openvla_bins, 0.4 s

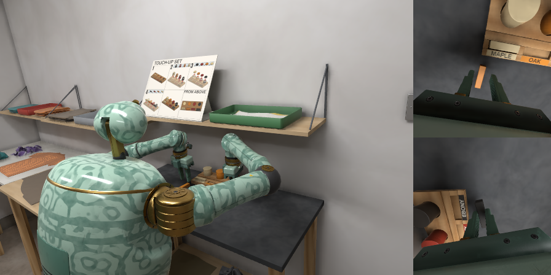R 121 225 1173, 7 96 28, -43 28 -85, 15. L -104 199 1339, 15 92 36, 75 13 -64, 36. Base. Camera 613, -9 -95 -28

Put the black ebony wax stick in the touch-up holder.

145 121 151 130 163 139 20 121 135 127 116 127 139 73 128 128 128
